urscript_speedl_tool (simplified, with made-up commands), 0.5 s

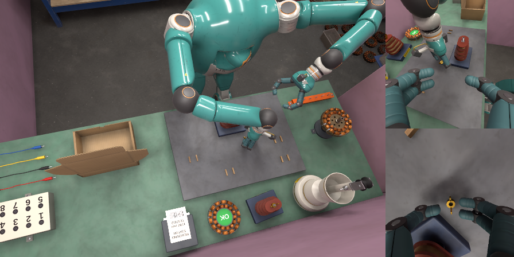R 330 1029 334, 0 100 1, -38 1 -93, 30, tips 0 -24 130, 12 23 131, -12 23 130. L 422 873 447, -63 65 -42, -48 10 87, 53, tips 0 36 134, 12 -35 135, -12 -35 135. Base. Camera 1062, 8 94 34, 100 -8 0

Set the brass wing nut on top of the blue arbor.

right: speedl(in_tool([0.000, 0.001, 0.032, 0.00, 0.00, 0.00]), a=5)
right: rq_move(193)
right: set_thumb([0.000, 0.000, 0.000])
right: set_index([0.000, 0.000, 0.000])
right: set_middle([0.000, 0.000, 0.000])
left: speedl(in_tool([0.000, 0.000, 0.000, 0.00, 0.00, 0.00]), a=5)
left: rq_move(146)
left: set_thumb([0.000, 0.000, 0.000])
left: set_index([0.000, 0.000, 0.000])
left: set_middle([0.000, 0.000, 0.000])
set_base([0.000, 0.000, 0.000])
